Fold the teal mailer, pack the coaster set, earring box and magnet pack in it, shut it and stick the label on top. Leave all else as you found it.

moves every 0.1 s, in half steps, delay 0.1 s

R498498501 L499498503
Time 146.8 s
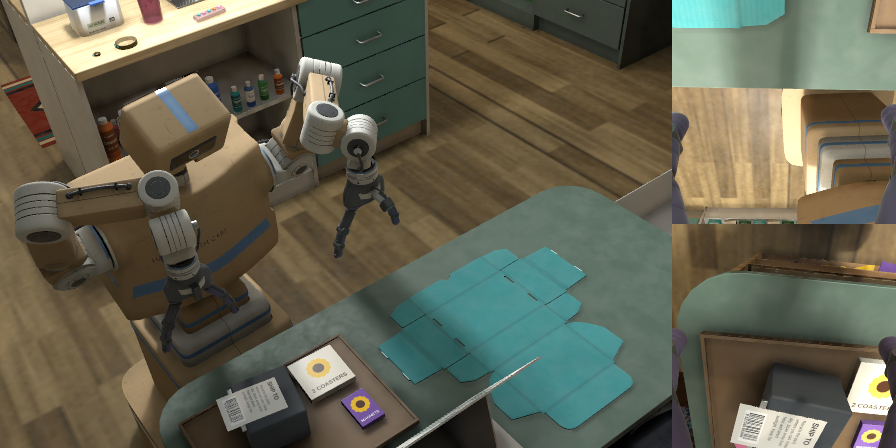C540 R411764501500600500580500560126t500426646i500574647e355695509 L493754547500600500420500440126t500575646i500426647e472693599

R498494501 L499494503
R499486503e506496495 L496486502e496490500
R497476503e509490490 L496476502e493476503
R497466503e509480491 L497466503499500498500e493466503
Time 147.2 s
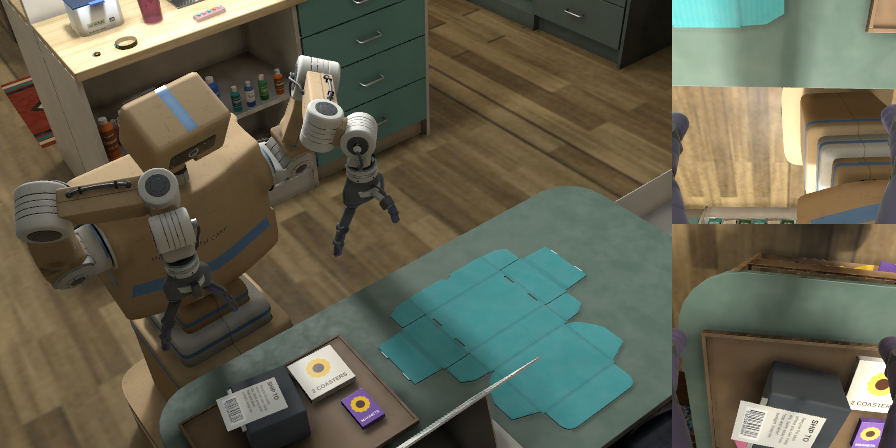C540 R411761501500600500580500560126t500426646i500574647e356693508 L493751547500600500420500440126t500575646i500426647e471690600

R497460503e508472499 L497460503e492462501
R499450503497500499500e508462508 L499448503e486458498
R498442501e508456514 L499442503e483464481
R498444501500500500500e508456514 L499444503e490468478
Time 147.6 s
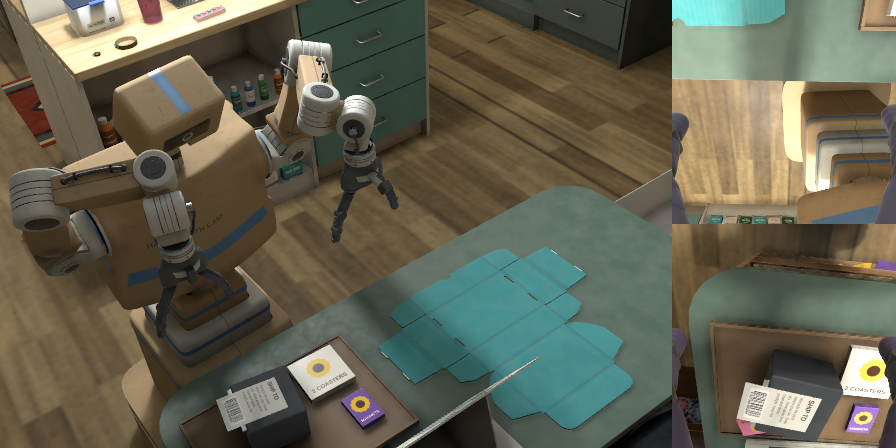C540 R411751501500600499580500560126t500426646i500574647e356685509 L493740547501600500420500440126t500575646i500426647e467681599

R499450503e508456512 L498450501e496468482
R499454503e506456508 L498454501500500500500e496466486
R498456501e505458506 L497452503e497462493
R498452501e506458508 L496446506499500498500e494460496
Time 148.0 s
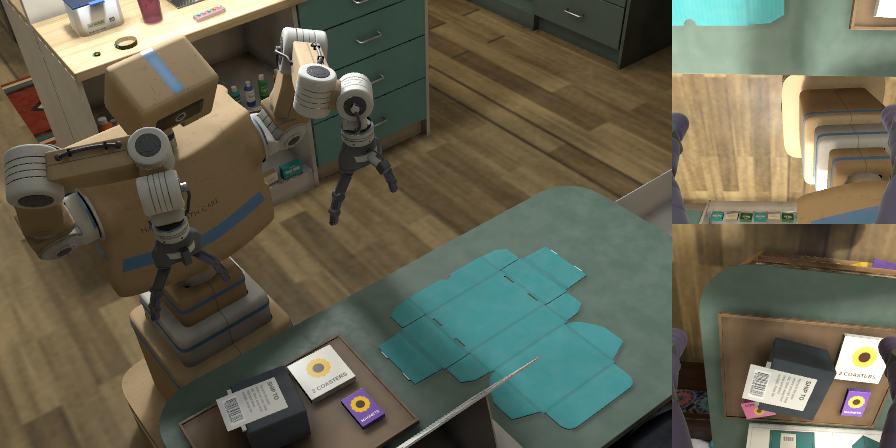C540 R411742501500600499580500560126t500426646i500574647e357677511 L493731547501600499420500440126t500575646i500426647e467675597

R499450503e506456508 L497448503e496460495
R499452503e505458506 L498456501e497462493
R498456501e506460504 L497456503e498462496
R498456501e504460505 L496448506500500500500e495458502
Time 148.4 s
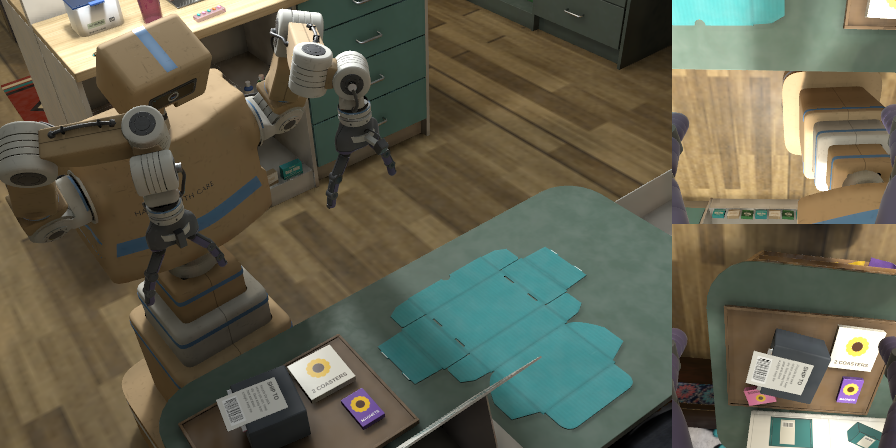C540 R411731501500600500580500560126t500426646i500574647e357665513 L492720547501600498420500440126t500575646i500426647e466663598

R497452503e505458506 L494442507499500498500e494454505
R499452503e505458506 L494442507499500498500e494454505
R498452501e507458506 L494442507497500499500e494454505
R498456501e506460504 L496444506e495456504
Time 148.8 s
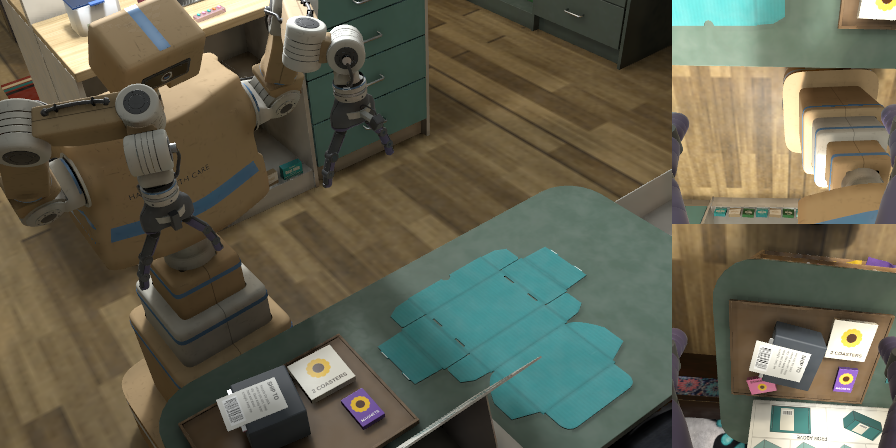C540 R411721501500600499580500560126t500426646i500574647e357655514 L491708548503600497420500440126t500575646i500426647e464652600

R498454501e504458505 L496442506499500498500e493454503
R498454501e507458506 L494444507499500498500e493456503
R498454501e507458506 L494444507e493454503
R499460503e504462500 L496452506500500500500e496458502
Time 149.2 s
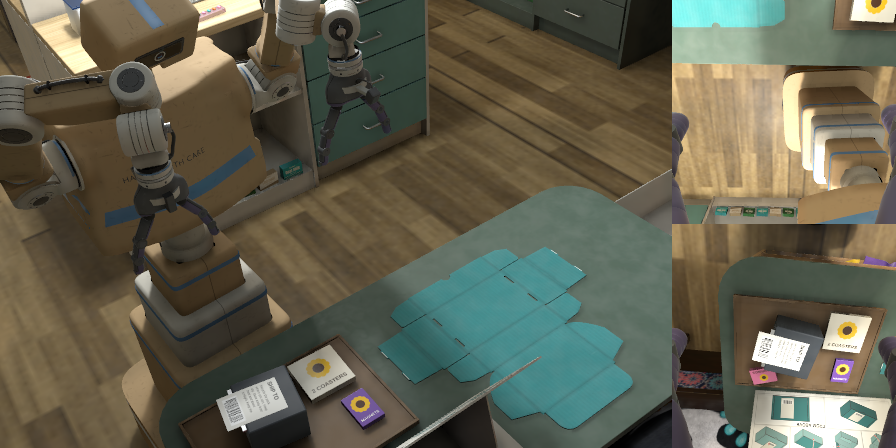C540 R411712501500600500580500560126t500426646i500574647e358648515 L491697549504600495420500440126t500575646i500426647e463644601

R499468503e504466494 L497462503500500500500e503460503
R498478501e503478497 L497472503e503472501
R496488502e504490500 L495484504e499490498
R496494502
